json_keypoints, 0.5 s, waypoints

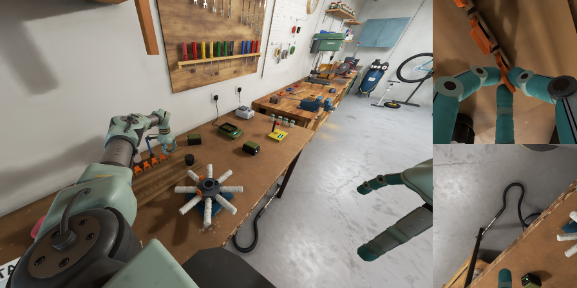R 365 -115 374, 0 0 -100, 0 100 0, 142, tips 0 -82 147, 71 41 147, -71 41 147. L 457 711 71, 1 12 -99, 11 99 12, 9, tips 0 12 147, 11 -7 147, -11 -6 147. Base. Head 38 36. Camera 95 56 632, 64 49 -59, 61 -79 0
{"right": {"points": [365.6, -115.3, 494.3, 365.1, -196.3, 374.3, 365.4, -34.2, 374.3], "thumb": [0.0, -81.8, 146.7], "index": [70.7, 40.8, 146.7], "middle": [-70.7, 40.8, 146.7]}, "left": {"points": [455.8, 697.0, 190.5, 458.9, 725.9, 73.2, 455.5, 697.0, 69.6], "thumb": [0.0, 12.3, 146.9], "index": [11.0, -6.7, 147.1], "middle": [-10.9, -6.4, 147.4]}, "base": [0.0, 0.0, 0.000], "head": [0.661, 0.630]}

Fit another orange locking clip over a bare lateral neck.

{"right": {"points": [365.4, -115.4, 494.3, 364.9, -196.4, 374.3, 365.3, -34.3, 374.4]}, "left": {"points": [455.8, 697.0, 190.5, 460.8, 741.8, 75.1, 453.7, 681.1, 67.7], "thumb": [0.0, -22.0, 120.6], "index": [-28.1, 16.5, 106.8], "middle": [29.5, 16.6, 105.5]}}
